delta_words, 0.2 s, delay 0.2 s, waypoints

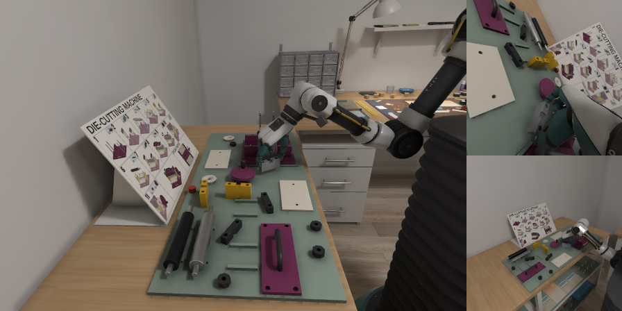R 98 402 778, -9 98 19, -89 0 -45, 42, tips 15 8 124, 15 86 125, 6 44 67, -10 40 60, -21 40 54. Base. Camera 455, -2 44 90, 100 4 0

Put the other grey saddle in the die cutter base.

R left 15 up 17 near 35 ccw 14 close 15t502530495i502470495m500500496r500501497l500501498 B499500500
